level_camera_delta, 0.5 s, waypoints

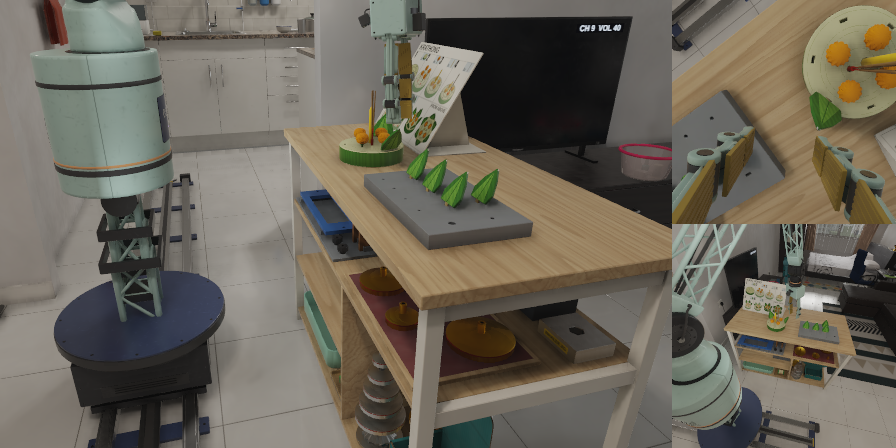R 148 226 1180, 7 99 -8, 44 4 90, 73. Camera 1119, 0 40 92, 100 0 0

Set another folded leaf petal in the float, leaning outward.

R516505409503433504500
